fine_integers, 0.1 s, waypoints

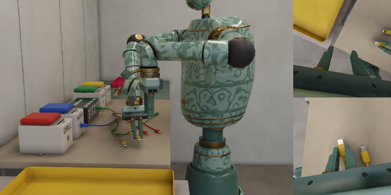R 400 197 46, -1 52 -86, 100 0 -1, 15. L 394 378 184, 1 0 -100, -1 -100 0, 42. Base. Camera 631 1486 443, -20 -96 -18, -98 20 0
40032,19664,4573,-19096,-19140,-5245,1459,39445,37831,18375,31400,-110,94,4187,0,0,0

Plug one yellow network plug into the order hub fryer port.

40382,18148,9136,-20647,-16407,-6819,0,39371,37803,18389,31415,1,-6,4187,-10,-35,-1
